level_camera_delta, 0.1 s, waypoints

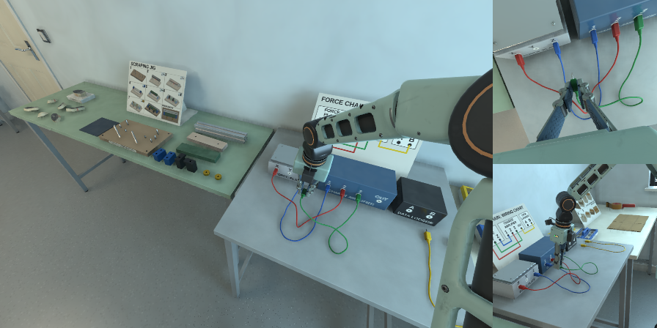R 199 558 460, 8 98 18, 90 0 -43, 13. Base. Camera 1522, 0 69 73, 100 0 0

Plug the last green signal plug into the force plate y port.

R475506513501499499487 B500501500
